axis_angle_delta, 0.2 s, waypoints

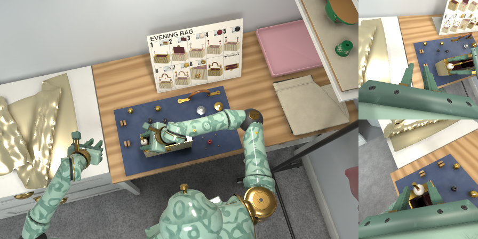R 493 28 146, 28 58 -77, 90 -44 1, 44. L 534 196 247, 51 -36 -78, -57 -82 1, 24. Base. Camera 148 23 1386, 29 -13 -95, -40 -92 0

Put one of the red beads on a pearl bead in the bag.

right position: -0.8 -1.8 3.0; rotation: 0.94 0.25 0.23 0.7
left position: 0.0 0.0 0.0; rotation: 0.11 -0.29 -0.95 0.5
base: 0.0 0.0 0.0
